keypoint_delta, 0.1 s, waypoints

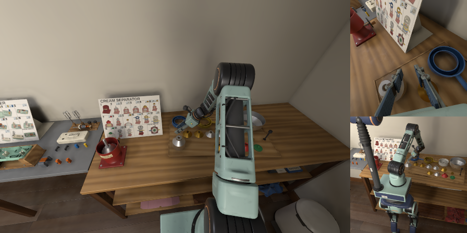R 24 662 603, -57 81 16, 27 1 96, 40. Base. Camera 761, 0 67 74, 100 0 0

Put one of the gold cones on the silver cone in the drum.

R546516517502502502502502502 B499500500
